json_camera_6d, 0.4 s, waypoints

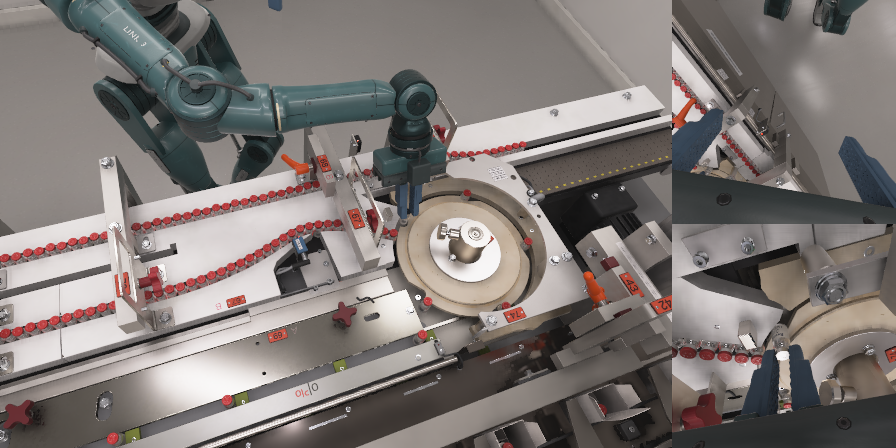R 127 -26 793, 7 79 61, 95 -24 20, 12. L -67 -386 718, -7 50 86, 44 -76 48, 110. Camera 712, 7 -50 -86
{"right": {"position": [0.127, -0.026, 0.793], "rotation": [-0.307, -0.564, 0.766, 0.949, -0.244, 0.201], "gripper": 0.012}, "left": {"position": [-0.067, -0.386, 0.718], "rotation": [-0.897, -0.412, 0.163, 0.437, -0.762, 0.477], "gripper": 0.110}}

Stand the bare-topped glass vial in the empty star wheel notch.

{"right": {"position": [0.126, -0.019, 0.802], "rotation": [-0.307, -0.565, 0.766, 0.949, -0.243, 0.201], "gripper": 0.000}, "left": {"position": [-0.067, -0.386, 0.718], "rotation": [-0.897, -0.412, 0.163, 0.437, -0.762, 0.477], "gripper": 0.110}}
